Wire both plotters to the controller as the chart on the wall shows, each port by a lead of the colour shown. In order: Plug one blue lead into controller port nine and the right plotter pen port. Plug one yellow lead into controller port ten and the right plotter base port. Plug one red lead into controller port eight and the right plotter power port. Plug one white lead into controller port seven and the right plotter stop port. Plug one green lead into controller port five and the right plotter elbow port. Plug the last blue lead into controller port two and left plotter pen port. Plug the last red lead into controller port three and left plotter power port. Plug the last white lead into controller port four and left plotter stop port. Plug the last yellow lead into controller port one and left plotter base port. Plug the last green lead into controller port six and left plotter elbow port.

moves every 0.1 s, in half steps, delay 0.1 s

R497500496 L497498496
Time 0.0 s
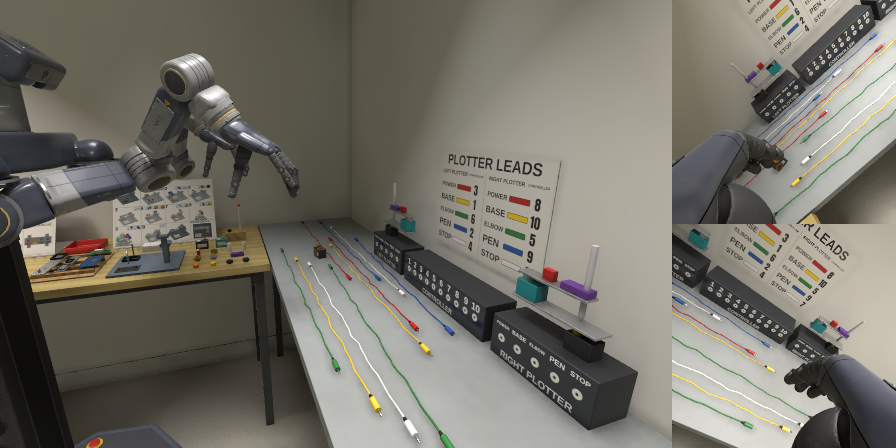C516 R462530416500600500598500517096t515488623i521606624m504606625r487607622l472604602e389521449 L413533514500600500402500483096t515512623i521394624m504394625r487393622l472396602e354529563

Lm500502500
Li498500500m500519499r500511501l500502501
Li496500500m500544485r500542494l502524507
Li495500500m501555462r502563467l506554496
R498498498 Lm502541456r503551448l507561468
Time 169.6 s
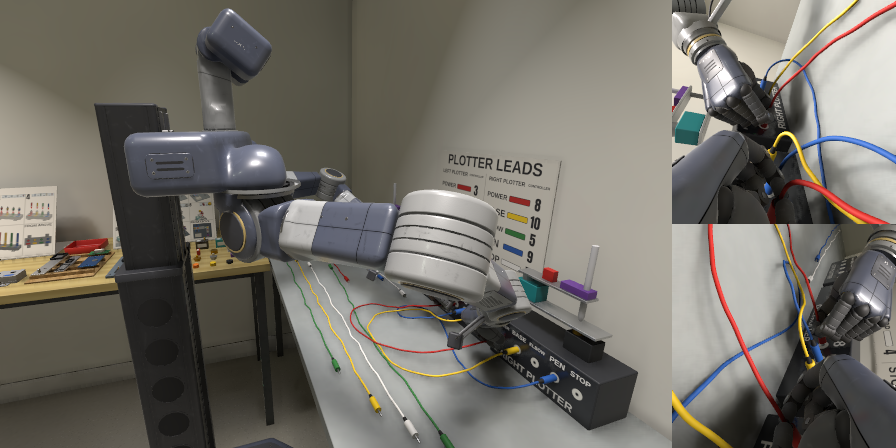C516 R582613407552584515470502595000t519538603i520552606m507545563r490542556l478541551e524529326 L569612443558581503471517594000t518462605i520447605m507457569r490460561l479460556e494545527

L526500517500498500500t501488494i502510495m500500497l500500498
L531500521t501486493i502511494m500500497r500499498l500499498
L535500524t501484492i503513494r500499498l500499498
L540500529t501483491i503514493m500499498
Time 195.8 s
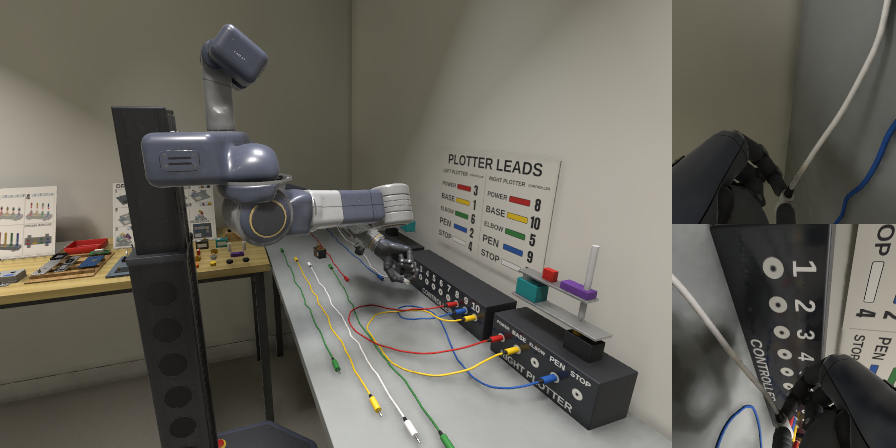C516 R549606467518564425598496521001t517535606i519557608m507545563r490543556l478542551e529543432 L495606642479563574405503470001t517465606i519443608m507455562r490457556l478459551e414546568

R515492401t502514492i503487491e530470425 L516494403t502485492i503513491e491510496
R520496402t502513493i503487492e527480419 L520496402t502484491i502515490e500514498
R524498404t501510495i500489493m500500499e521482420 L522498404t502482489i501517488e510518500
R526498405t501509496i502491495e515480420 L526498403t503480487i504518487e519516502
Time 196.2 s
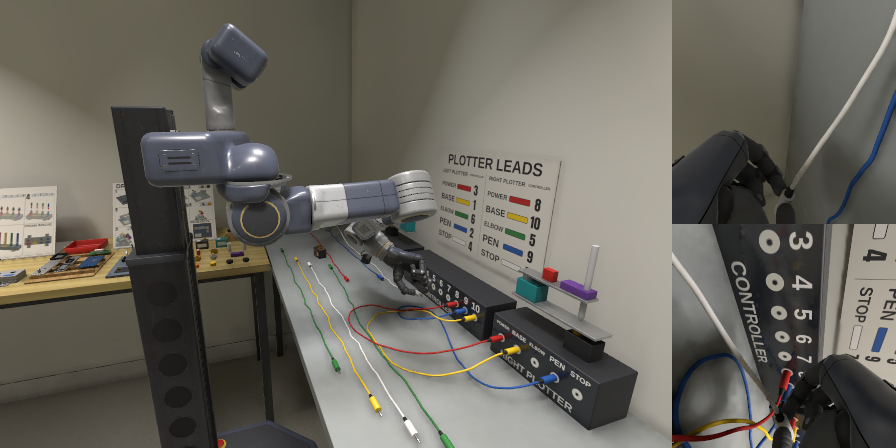C516 R553605446518564425598496521001t518535606i518557608m507545563r490543556l478542551e536534415 L499605620479563574405503470001t517465607i518443608m507455562r490457556l478459551e410549566

R526498405e509478419 L528500403e531518504
R526498405e504476418 L526500405e533524504
R526498405m500500501e498476419 L528500405e542524504
R528498405e493484412 L528498405e552522504
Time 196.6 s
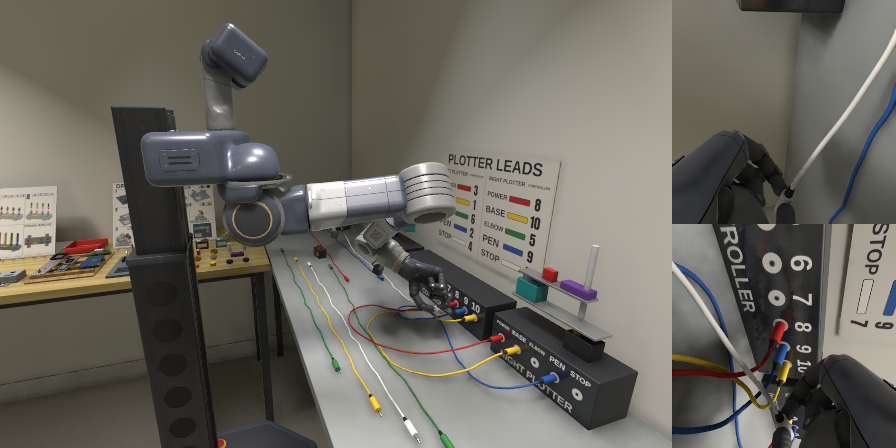C516 R559605425518564425598497521001t518535606i518557608m507545562r490543556l478542551e538529396 L505605599479564574405503470001t517465607i519443608m507455562r490457556l478459551e414553567

R528500405 L528498405t503482488i504517488e558524503
R526500405 L528498405t503481488e565526499
R527498407 L527498407e571526496
R525498411 L525500411t502483490i503515490e572526492
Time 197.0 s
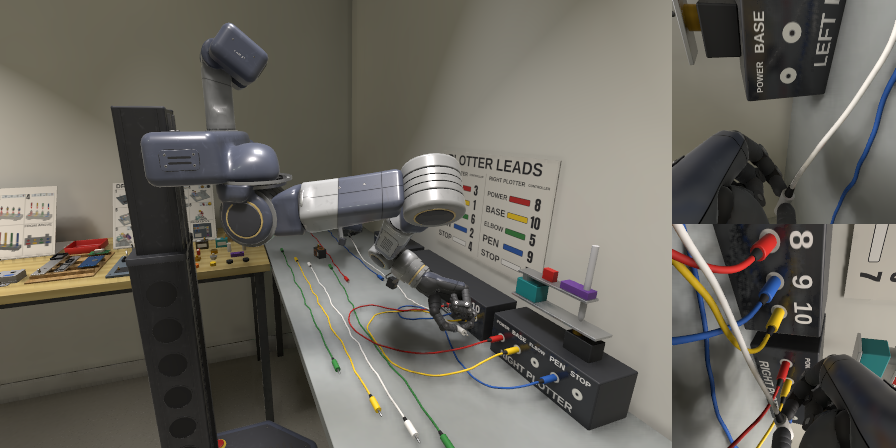C516 R566605404518564425598497521001t518535606i519557608m507545563r490543556l478542551e535524377 L512605578479564574405503470001t518465607i518443608m507455562r490457556l478459551e426558567

R521498420e469500425 L521498422t502488493i503511493m500499499r499499499l500499499e567524489
R518498435500498500500e470508428 L519498431t501491495i502509495e561520488
R513500453502484500500e466498439 L517500440500506500500i499509494e547514489
R510498467502470498500e458498431 L516500444500512500500m500500501l500500501e535506491
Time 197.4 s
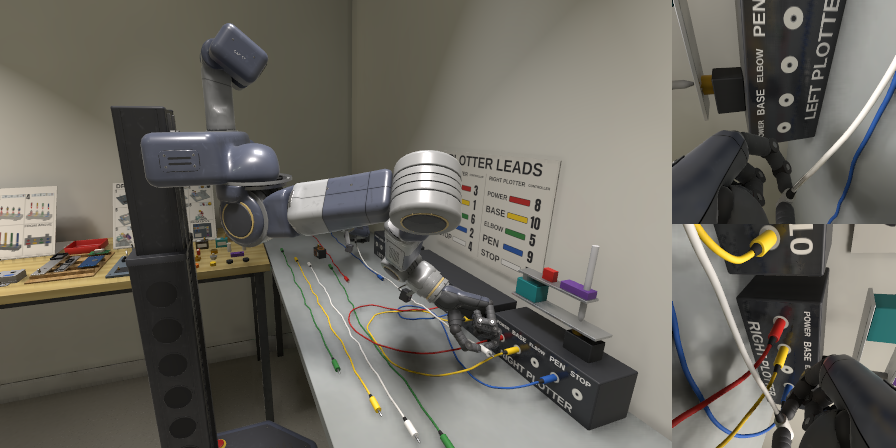C516 R571605388519564426597497523001t518535606i519557608m507545563r490543556l478542551e528522361 L517605562479564574404503471001t517464606i522443608m507454562r490456555l478458550e441564565

R504496477504464497500t500510495i502490494e449502426 L516500438500520502500
R504498479504464499500t501512493i503489492e443502430 L520498425500526502500
R504498481504464499500t501514492i503487491e438502435 L523498418500530500500
R505498483504464499500t502515491i501485490e432504436 L525500418500532500500
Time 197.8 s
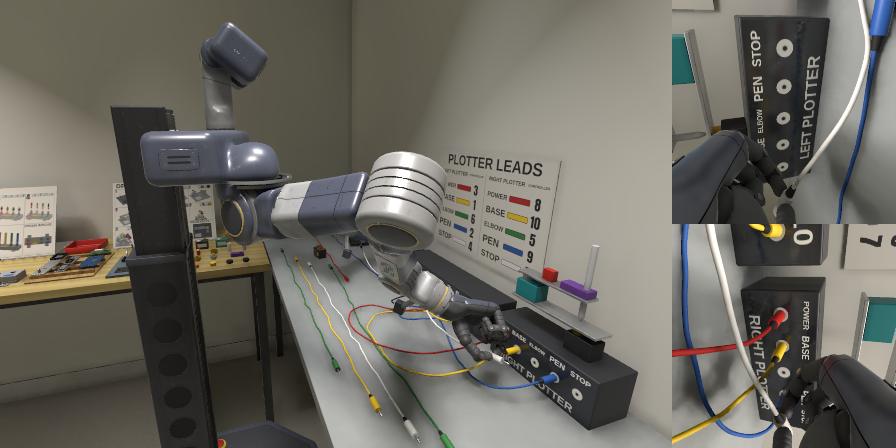C516 R573605383536565433589496545001t517535606i521557608m507545563r490543556l478542551e518522346 L521605549489563577401502484002t517466607i518443608m507454563r490456555l477458551e449565563

R505498483504464501500t503516490i497485489e430504442 L521500422500534500500
R505498483504464501500t504519489i503482487 L520500425500534498500
R505496483504464499500t504520488 L520500427500534498500
R503496485506466501500t504521487i504480486 L519500429498536498500
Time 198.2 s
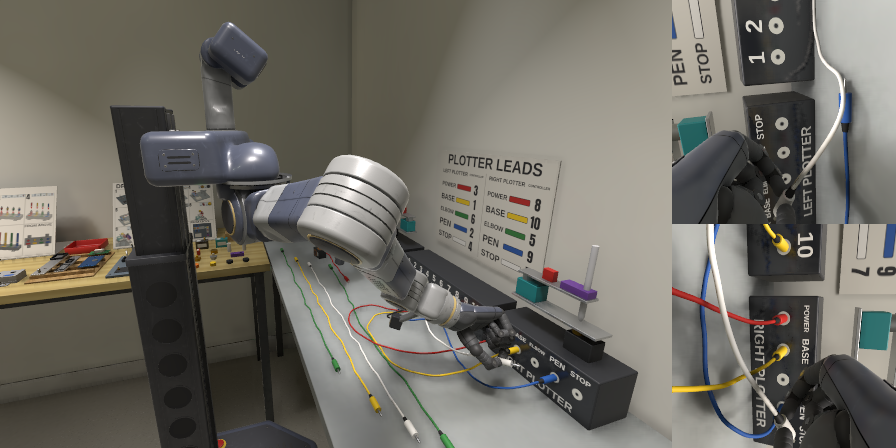C516 R576605380555567450571495570001t516535606i519557608m507545563r490543556l478542551e503522333 L528605529512563577401503513002t517466607i518443608m507454563r490456555l477458551e456565561

R503498485507466503500 L519498433496536499500e520490496
R503498485504466501500 L519498433496534499500t502489494r500500501e520488498
R503498485504466501500 L519498433494534499500t502490495i502508495e518490497
R503498485505466503500 L520498435494534499500e516490497
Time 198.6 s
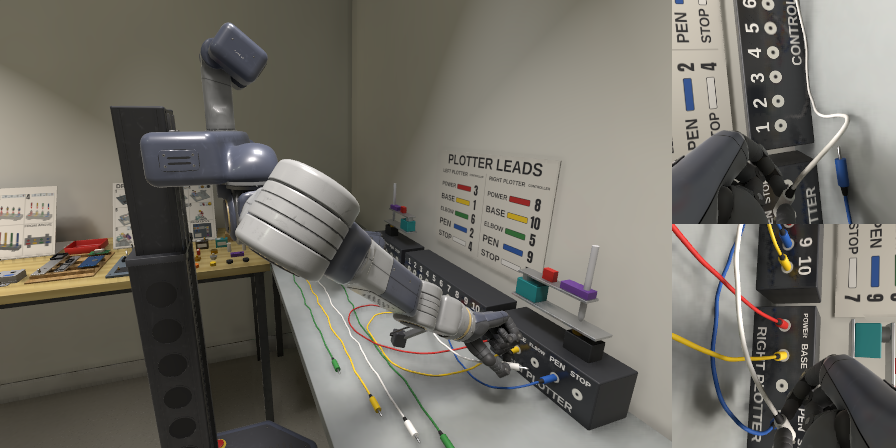C516 R577605377565569468551493586001t516535606i518557608m507545563r490543556l478542551e490522327 L534605513532565569408504539002t517466607i518443608m507454563r490456556l477458551e461564559

R503498485503466504500 L518498435492536500500t502488493i502510494e512488498
R503498485503468504500 L520496435492536500500t502489494e512486500
R504498487503468504500 L519498433490536500500t502488494e516486497
R506500487503468506500 L519498433490536502500t502489494i502509495e518484497
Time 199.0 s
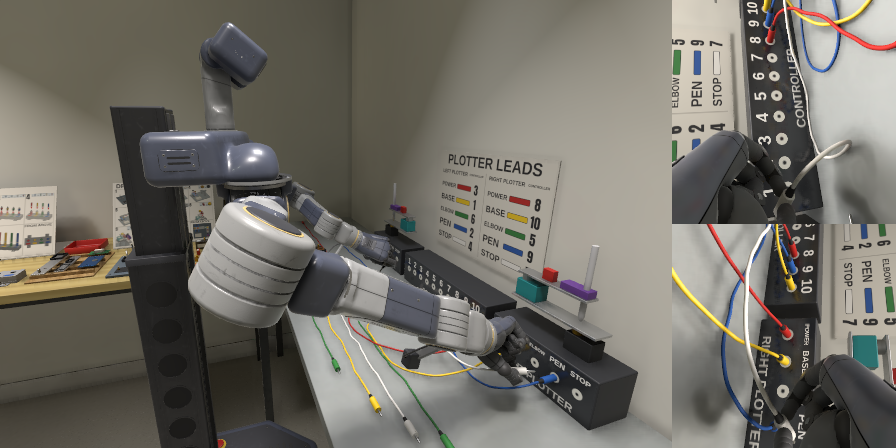C516 R578605374569571486528492596001t516535606i518557608m507545563r490543556l478542551e479531322 L540605497549568554422507562002t518466607i518443608m507454563r490456556l477458551e465561559

R506500487503468506500 L521496433490534502500t502487492i503511493e522482496
R506500487501468504500 L521496433488534502500t502485491i503513492e525480491
R506500487501468504500t504517490i504484489m500500499 L521498429489536504500t502484491i500515490e530476488
R508500486501470504500t503513493i503488492m500501499r500501499l500501499 L522496426489536504500t503483490i498516488e537472482
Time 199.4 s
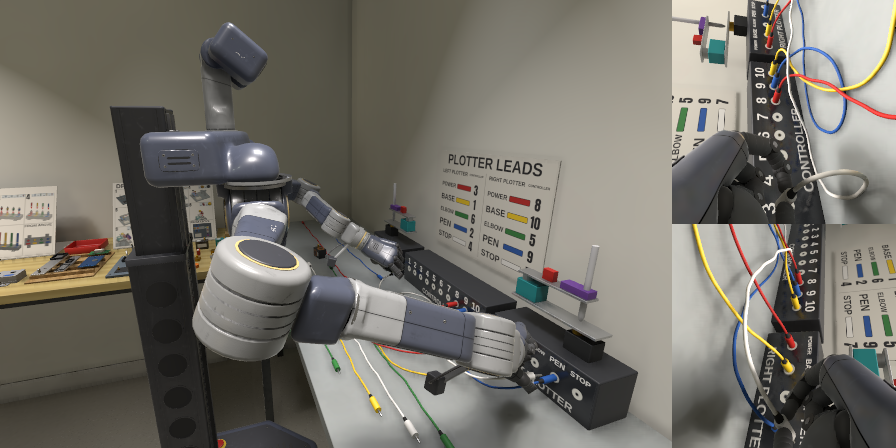C516 R580605371567574504504492600001t516535606i518557608m507545563r490543556l478542551e478539322 L545605481560573534441511580001t517464605i522443608m507454563r490456556l477458551e470557557

R509500486501470504500t503510495i502490494 L525496422489536504500t505481488i503519486e544468477
R509502486499470504500e543520514 L529498419489536506500e553462467
R513504485499470504500e548520517 L536504422491532506500t504480487e557460458
R516508487499472504500 L539512431491526506500e556464452
